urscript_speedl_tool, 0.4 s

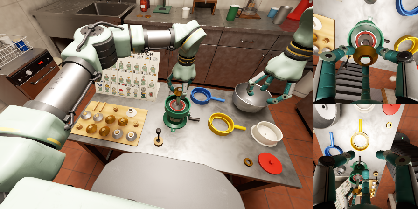R 382 342 336, 0 100 0, -61 0 -79, 53, tips 0 -35 147, 30 17 146, -30 18 147. L 106 422 431, 0 100 0, 83 0 56, 53, tips 0 34 146, 30 -18 146, -30 -17 147. Base. Head 11 50. Camera 1412, 0 77 64, 100 0 0

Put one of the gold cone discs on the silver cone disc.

speedl(in_tool([0.000, 0.000, 0.000, 0.00, 0.00, 0.00]), a=5) # right
rq_move(159) # right
set_thumb([0.000, 0.000, 0.000]) # right
set_index([0.000, 0.000, 0.000]) # right
set_middle([0.000, 0.000, 0.000]) # right
speedl(in_tool([-0.001, -0.003, 0.046, 0.00, 0.00, 0.00]), a=5) # left
rq_move(187) # left
set_thumb([0.000, 0.000, 0.000]) # left
set_index([0.004, 0.002, 0.003]) # left
set_middle([0.000, 0.000, 0.000]) # left
set_base([0.000, 0.000, 0.000])
set_head([0.00, 0.00])
